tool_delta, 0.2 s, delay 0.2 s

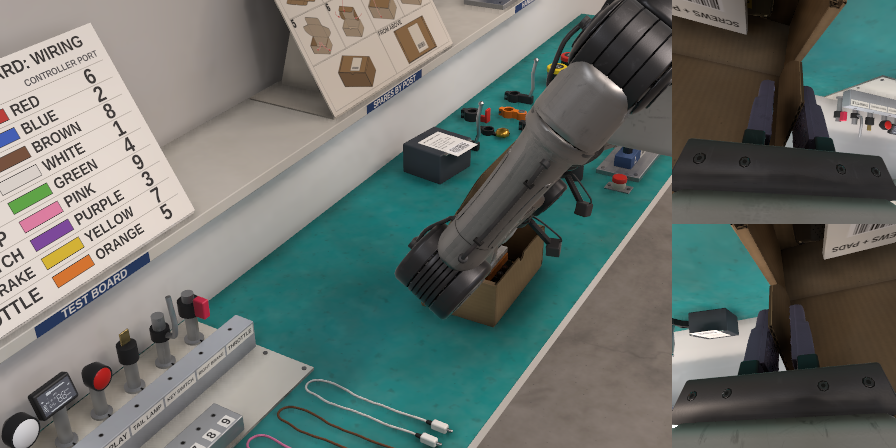R 302 866 1551, -50 80 33, -57 -2 -82, 15. L 197 865 1383, -52 80 31, -47 3 -88, 21. Base. Camera 1816, -3 51 86, 100 5 0

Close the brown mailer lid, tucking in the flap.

R494498498500505497508 L495501498500506504501 B500500500
